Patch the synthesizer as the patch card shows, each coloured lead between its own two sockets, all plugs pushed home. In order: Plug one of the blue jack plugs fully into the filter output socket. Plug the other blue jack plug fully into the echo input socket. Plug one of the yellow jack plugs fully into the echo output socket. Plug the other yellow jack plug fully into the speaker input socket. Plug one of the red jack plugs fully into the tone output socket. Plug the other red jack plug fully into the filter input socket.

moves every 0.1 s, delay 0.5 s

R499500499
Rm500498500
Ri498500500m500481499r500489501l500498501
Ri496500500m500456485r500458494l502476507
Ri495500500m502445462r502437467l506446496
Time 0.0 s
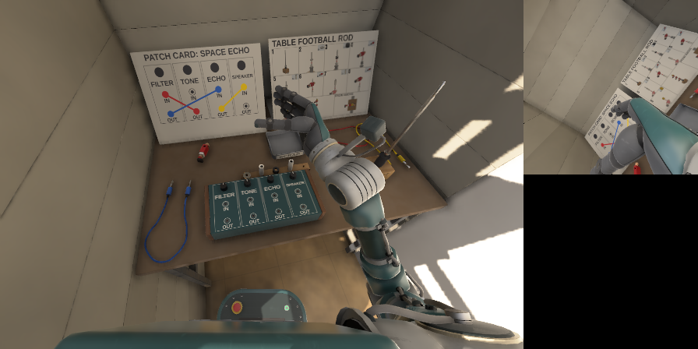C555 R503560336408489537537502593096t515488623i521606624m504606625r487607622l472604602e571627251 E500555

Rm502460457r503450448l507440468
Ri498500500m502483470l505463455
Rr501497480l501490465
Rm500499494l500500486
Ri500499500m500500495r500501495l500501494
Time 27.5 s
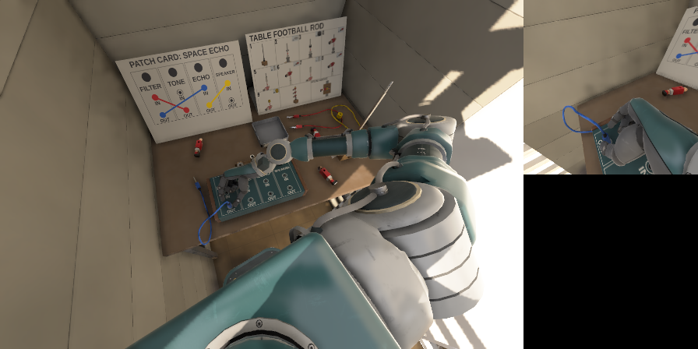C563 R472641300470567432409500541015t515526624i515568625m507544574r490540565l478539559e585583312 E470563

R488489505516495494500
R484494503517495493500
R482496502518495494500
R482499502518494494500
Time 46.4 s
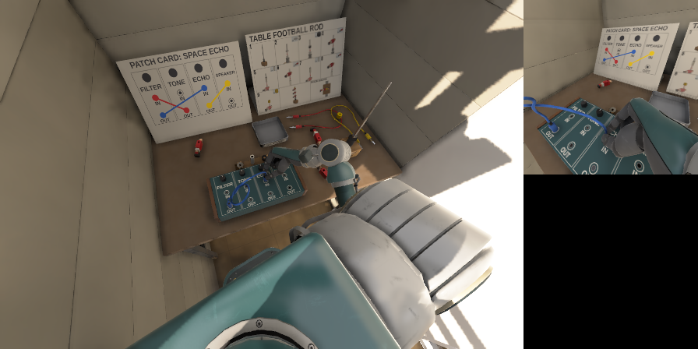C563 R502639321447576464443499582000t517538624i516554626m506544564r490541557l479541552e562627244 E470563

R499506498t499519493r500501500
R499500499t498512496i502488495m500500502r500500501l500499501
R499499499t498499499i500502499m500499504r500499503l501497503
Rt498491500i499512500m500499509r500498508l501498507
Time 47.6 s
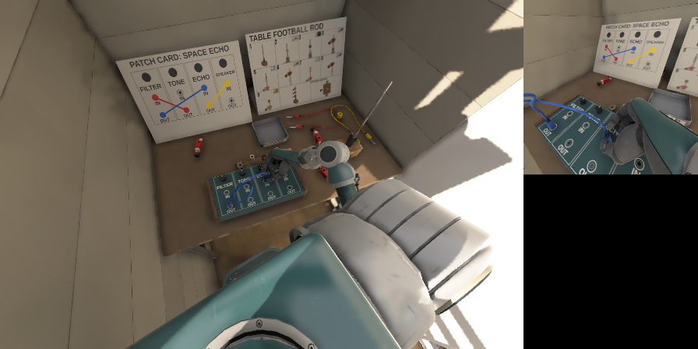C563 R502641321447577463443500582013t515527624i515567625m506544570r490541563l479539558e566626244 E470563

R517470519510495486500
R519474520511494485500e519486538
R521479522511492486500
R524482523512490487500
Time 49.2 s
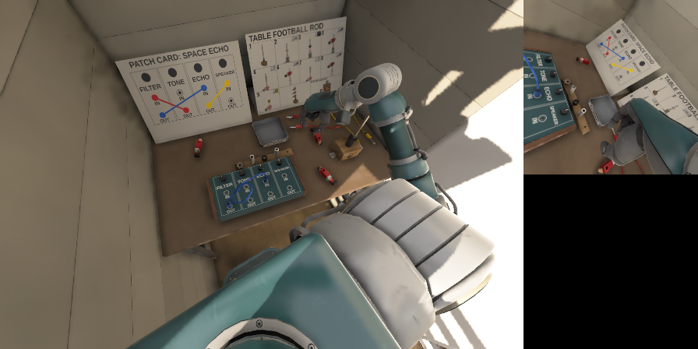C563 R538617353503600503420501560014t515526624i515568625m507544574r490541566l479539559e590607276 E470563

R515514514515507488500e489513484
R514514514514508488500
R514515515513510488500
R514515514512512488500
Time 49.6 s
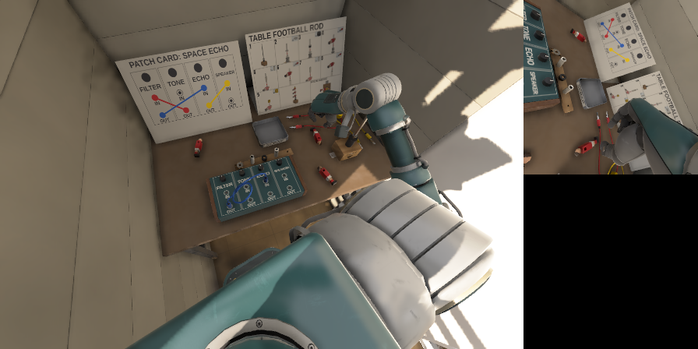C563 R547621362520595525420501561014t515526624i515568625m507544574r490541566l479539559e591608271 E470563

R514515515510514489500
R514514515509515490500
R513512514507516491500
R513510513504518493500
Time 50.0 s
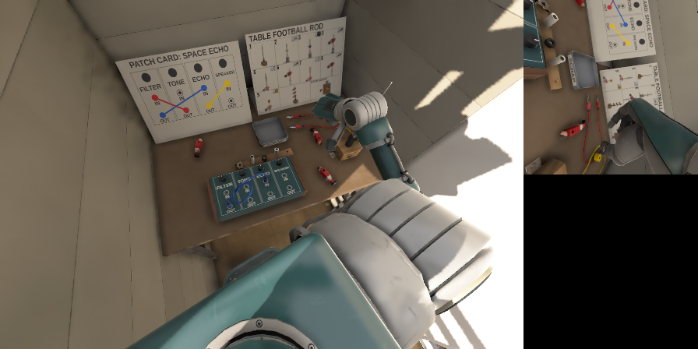C563 R555627368538583540426501567014t515526624i515568625m507544574r490541566l479539559e587612265 E470563

R512508512502520495500
R512506511501520497500
R511505509501520499500
R511503508500520501500
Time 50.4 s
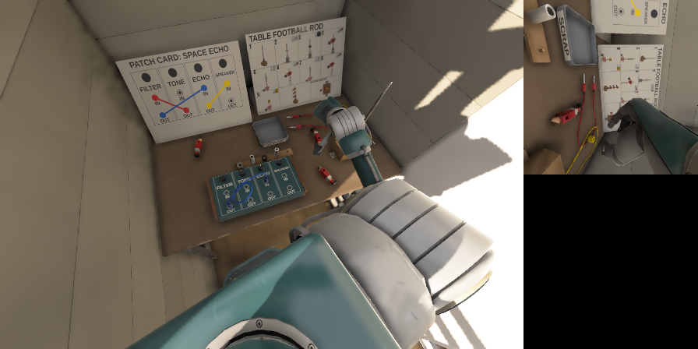C563 R562632375558570542440501580014t515526624i515568625m507544574r490541566l479539559e578619263 E470563

R511503507500520502500
R511501507499520503500
R511501506499520504500
R511500505500520504500
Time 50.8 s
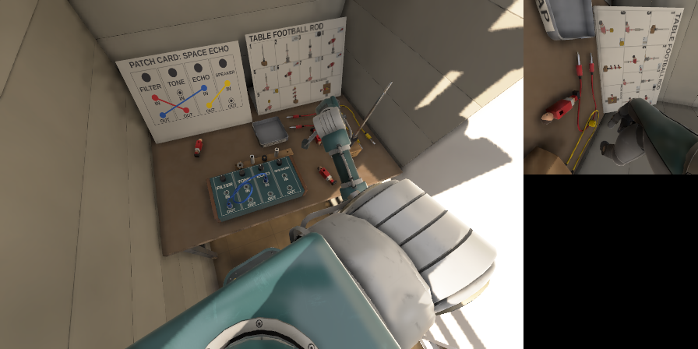C563 R568636380572563528463502593014t515526624i515568625m507544574r490541566l479539559e566625269 E470563

R511501503501519504500
R511500502501519504500
R511500502501518504500
R510499501501516504500
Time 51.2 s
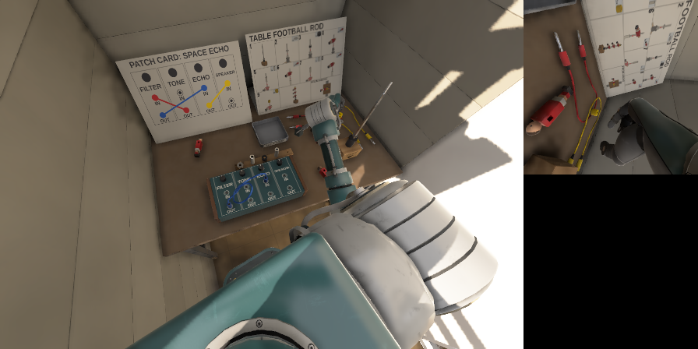C563 R573638382576565506490502599014t515526624i515568625m507544574r490541566l479539559e555627278 E470563

R508500500500512503500
R505499500500509502500
R503499499
hold
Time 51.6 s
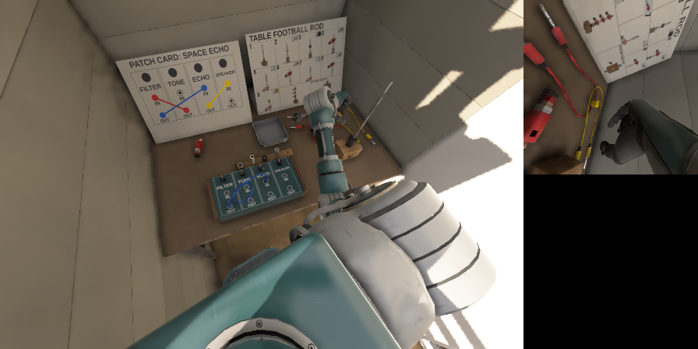C563 R577638383571570487517502598014t515526624i515568625m507544574r490541566l479539559e548626288 E470563

hold
hold
hold
hold
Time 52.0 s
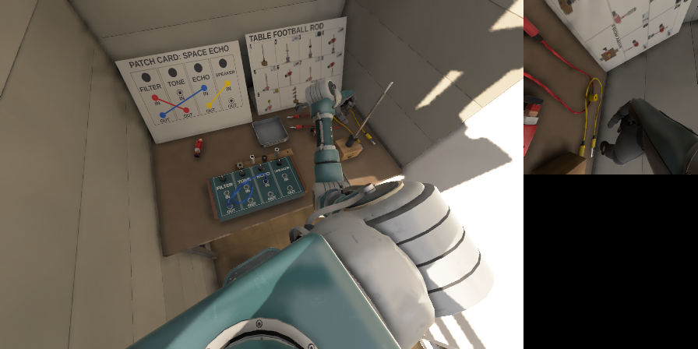C563 R580639384564573474535502594014t515526624i515568625m507544574r490541566l479539559e545624294 E470563

R501499499501503500500
R504500499501506501500
R507500500501510502500
R509500500501514502500
R511500499501516502500
R512500498501518501500
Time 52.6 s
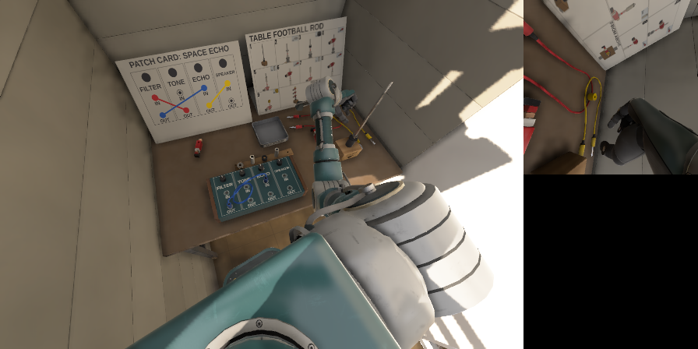C563 R581639384563573474536502593014t515526624i515568625m507544574r490541566l479539559e545624294 E470563

R514500498501518501500
R514501497501518501500
R514502496501518501500
R514503495500519500500
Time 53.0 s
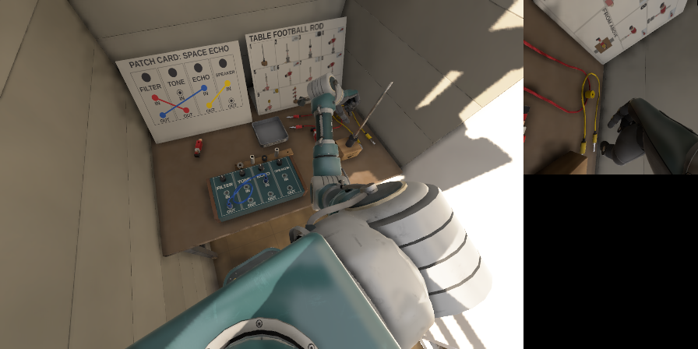C563 R583639384558574467548502588014t515526624i515568625m507544574r490541566l479539559e543622298 E470563

R514504495500519500500
R514505494500518500500
R513506492500518500500
R513508491499518500500
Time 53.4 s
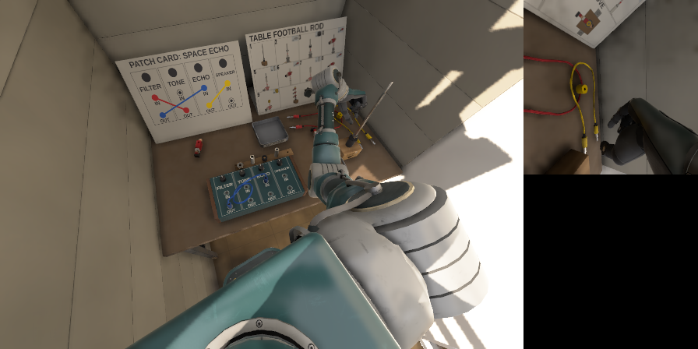C563 R588640382546576454568502573014t515526624i515568625m507544574r490541566l479539559e542617305 E470563

R510511490499517500500
R508512490499515500500
R504511491500511499500
R502508492500507500500
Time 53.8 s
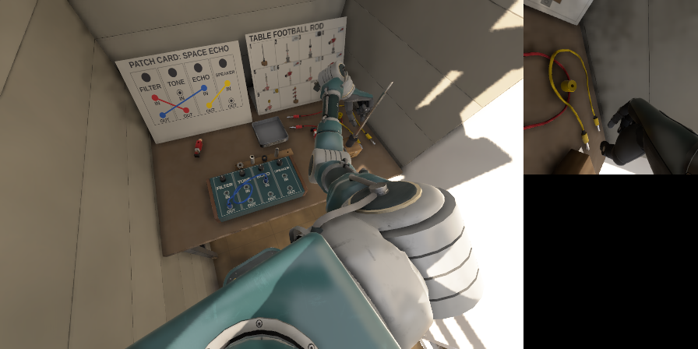C563 R594642380533576444585502553014t515526624i515568625m507544574r490541566l479539559e542611312 E470563

R500505494500504500500
hold
hold
R499499499
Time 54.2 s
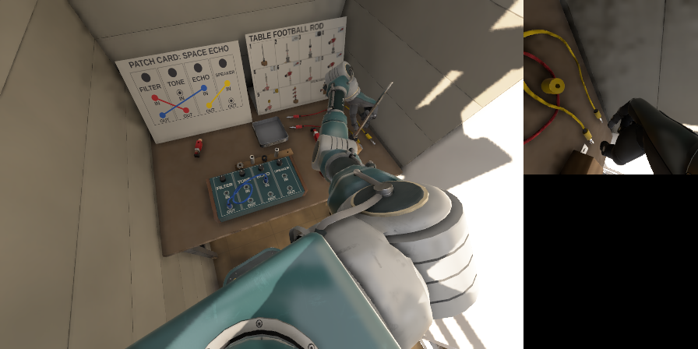C563 R597646376518575437595503531014t515526624i515568625m507544574r490541566l479539559e544605318 E470563

hold
R499503498i500501500
R500509496500499500500t501506499i501495499m500500499r500500499
R500515494500498500500t500501500i500499500m499500500r500499500
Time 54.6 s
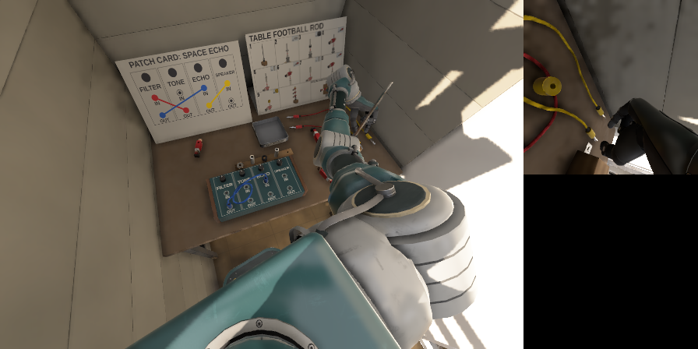C563 R598649375514575436597502524014t515526624i515568625m507544574r490541566l479539559e545603319 E470563

R500518493501498500500t500502500i500498500
R499517494501498500500t501510498i501491498m500500498r500500498l500500498
R499514495t500499500i500501500m500500501r500501500l500500501
R500511496t500504499i500496499m500500499r500500499l501500500
R500508497t499497501i499503501m500500501r500500501l501500501
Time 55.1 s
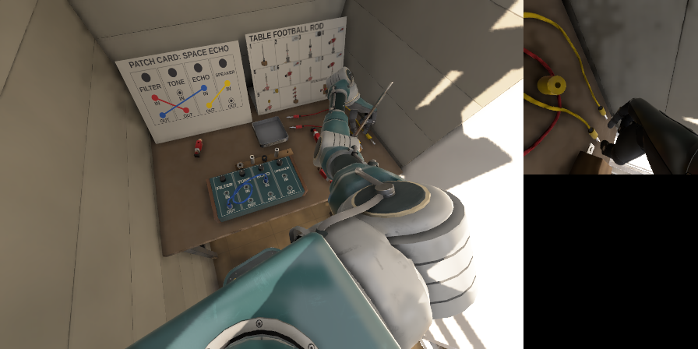C563 R598652374514575436597503524011t515529624i516566625m506544574r490541566l479539559e545604319 E470563

R500505498t499501501i499499501
Rt500501501i500499501m500500501
Rt500503501i500499501
Rt500504500i500497500
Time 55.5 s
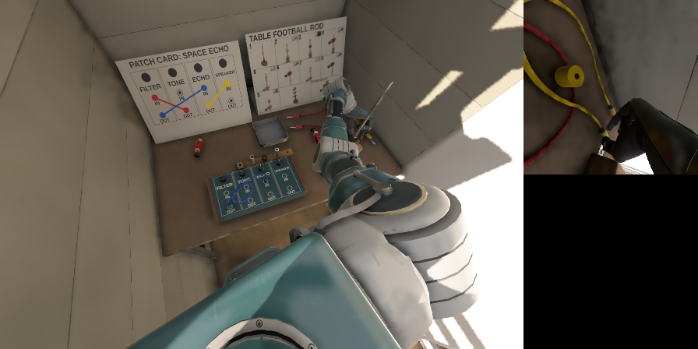C563 R598659373516576436596502527006t515532623i516563624m506543574r490540565l478539559e545606317 E470563

Rt500504500i500496500
Rt500502500i500499500
Rt501510497i501491497m500500499r500500499l500500499
Rt502519493i503483493m500500497r500500497l500500497
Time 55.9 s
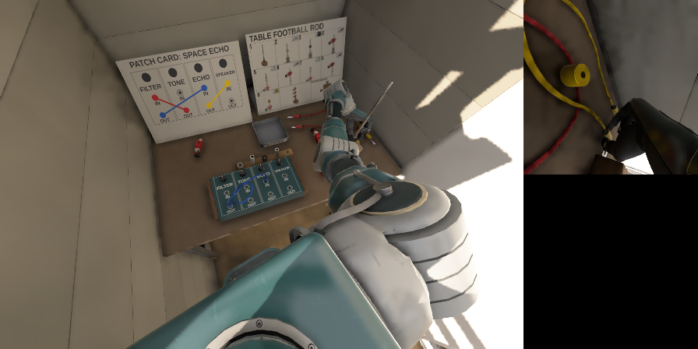C563 R598660373516576437596502527004t515533624i515561625m506543574r490540566l479539559e545606317 E470563

R499500498t503522491i504478491
R498497498m500500497r500500497l501500497
R498493498i504478491m500500497r500500497
R499488497t502517494i503482493m500500497l501501498
R500483497t501511496i502488496m500500497r500500497l500500498
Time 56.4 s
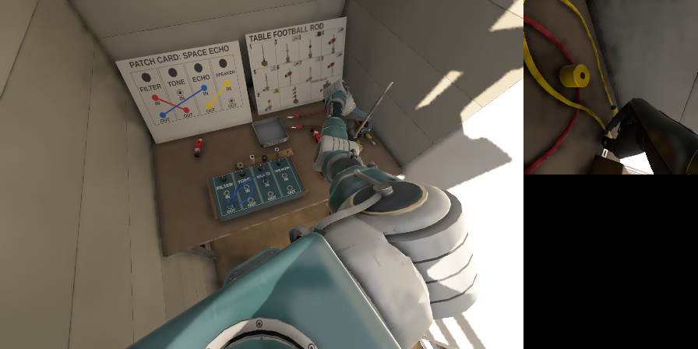C563 R599660373516576437596502527002t515535625i515560625m506543574r490540566l479539559e545606317 E470563

R500480498t501509497i502491497m500500497l500500498
R500483499m500500497r500501497l500500498
Rm500500497l500501498
Rm500500497
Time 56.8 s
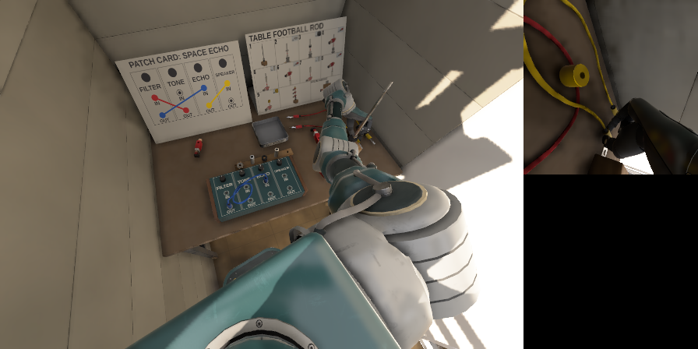C563 R598659373516576436596502527000t515537624i516559625m506544570r490540562l479539556e545606316 E470563

Rr499501499l500501499
hold
Rm500501499r499501499l500501499
hold
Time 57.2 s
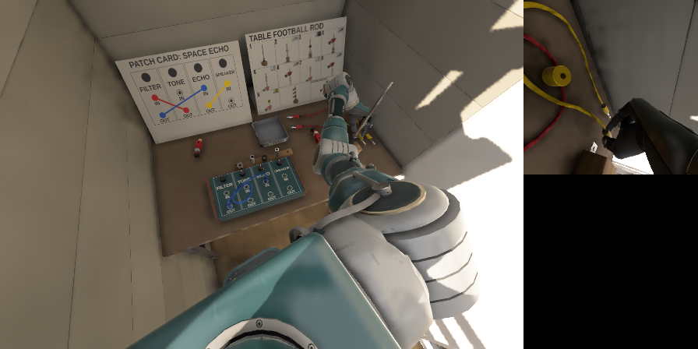C563 R598653373516576437596502527001t515536624i516559625m506544566r491540558l479540553e545607316 E470563

R500498498
R500498497
hold
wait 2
R497498503500497500500t502511496i501489496r500501500
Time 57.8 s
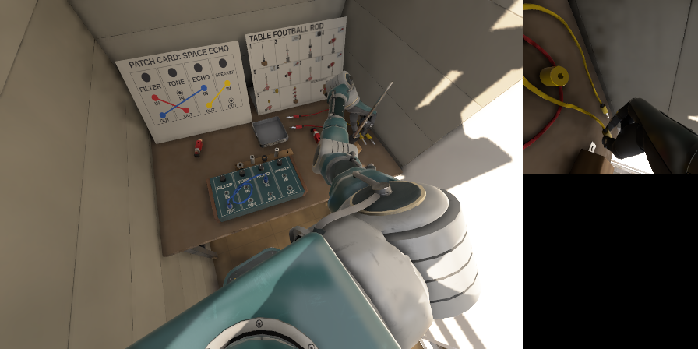C563 R598652372516576436596502527001t515536624i516560625m506545563r490542556l478542551e545607316 E470563

R495498507500494500500t502514495i501486495
R492497512500490500500i502486495
R491496515499486500500t502515495
R491492518499483499500
R492488518498482498500
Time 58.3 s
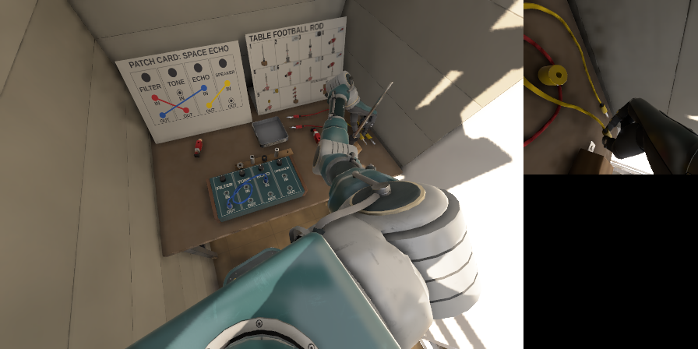C563 R598652372516576437596502527001t515536624i516560625m506545563r490542556l478542551e545608315 E470563

R493484517497482498500
R494481516496482497500
R495478515496482496500
R497476513496482495500
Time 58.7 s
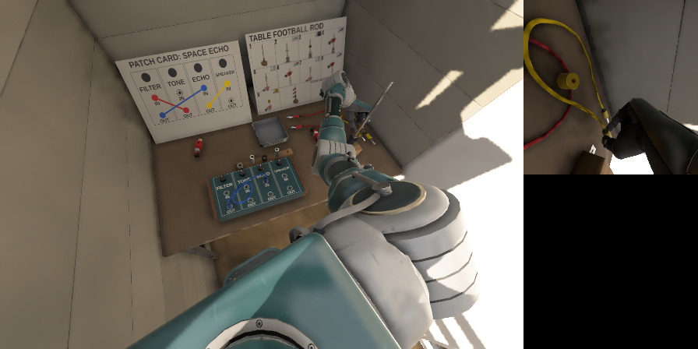C563 R596651377524575438592503539001t515536624i516559625m506545563r490543556l478542551e544608315 E470563

R498472512495483495500
R499469511495484494500
R500467509495484492500
R501466507495485491500
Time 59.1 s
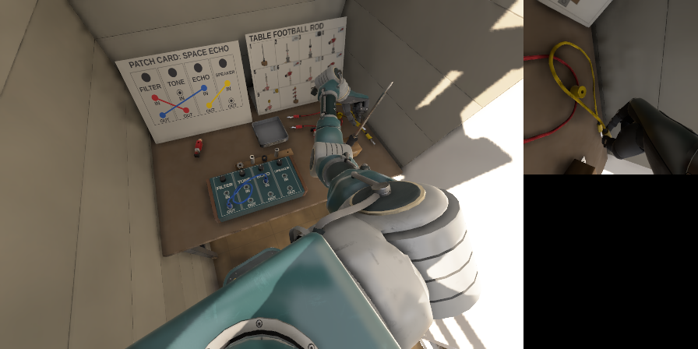C563 R594646385541571443580503561001t515536624i516559625m506545563r490543556l478542551e543609315 E470563

R502466505495486491500
R502468503495489492500
R502475501496492493500
R501482501498495495500
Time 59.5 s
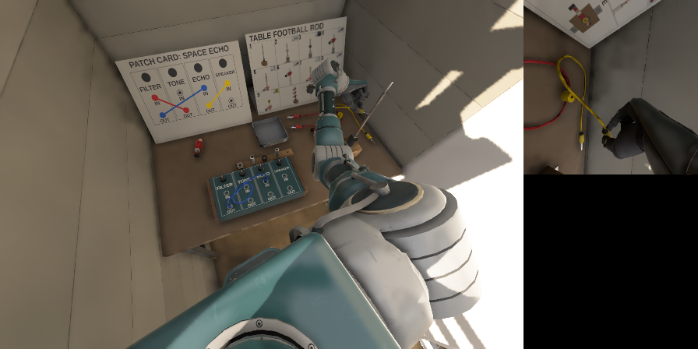C563 R594635391559564451563502578001t516536624i516559625m506545563r490543556l478542551e544610314 E470563

R500491500499497497500
hold
R500499498
hold
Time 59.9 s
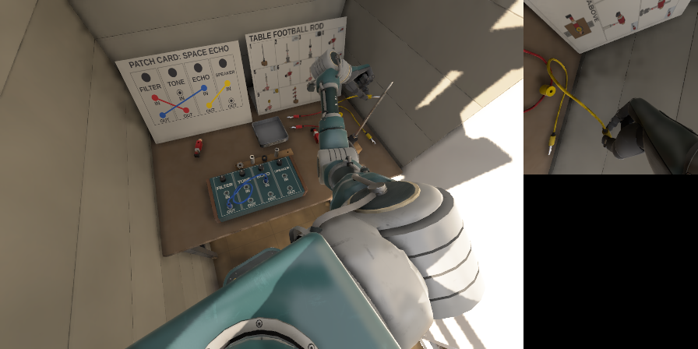C563 R595621394575552459547502588001t516536624i516559625m506545563r490543556l478542551e548610312 E470563

hold
R504497504500502499500
R508495509499505497500
R511490512499506496500
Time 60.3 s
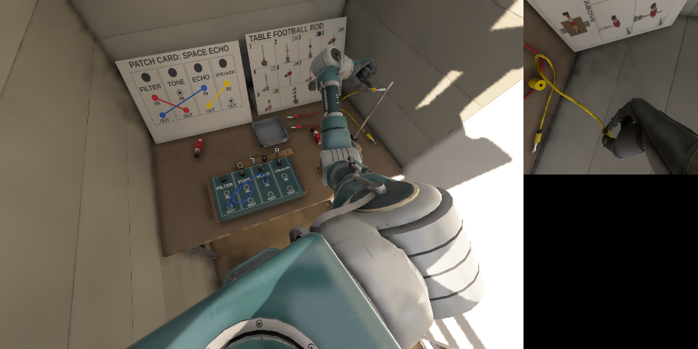C563 R595616395579548462542502591001t516536624i516559625m506545563r490543556l478542551e549610311 E470563

R510486510498505496500
R509479506498503495500
R507474502498502495500
R504464497497499494500
R502455492496496493500
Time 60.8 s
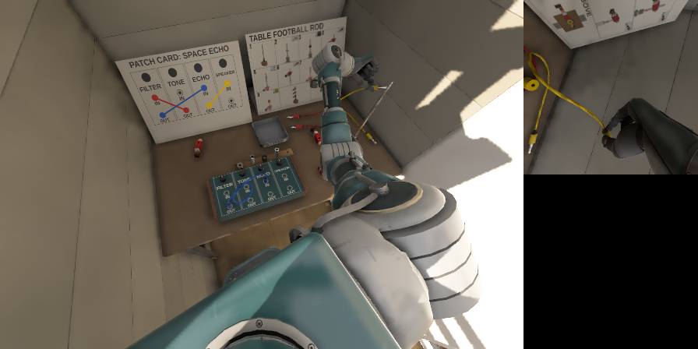C563 R598615398579545458546502589001t516536624i516559625m506545563r490543556l478542551e549608314 E470563

R499448486496492492500
R497447482496489492500
R494447481497486492500
R493450482498484492500t503517494i503482493
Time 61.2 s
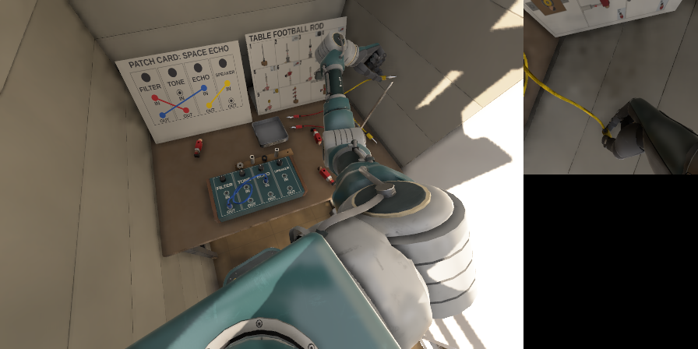C563 R601607400580539453550501587001t516536624i516559625m506545563r490543556l478542551e549601320 E470563

R492456485498483492500t502516495i502484494
R492463488499482493500
R493470491499482495500t502514495i502485494
R494474492500481497500
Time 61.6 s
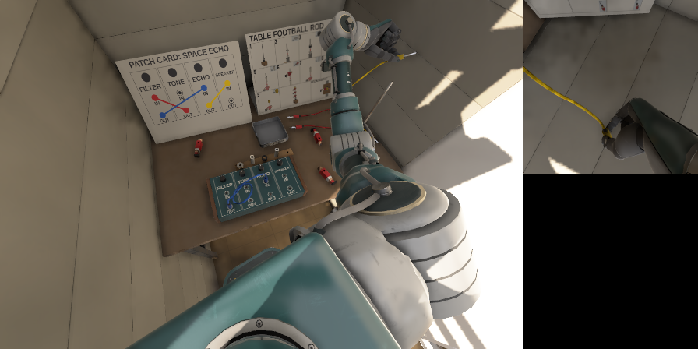C563 R601586395588527462539502592001t516536624i516559625m506545563r490543556l478542551e554602318 E470563

R495477494500481498500i502486495
R495479495501481498500
R497480496501481499500
R497481496500481500500
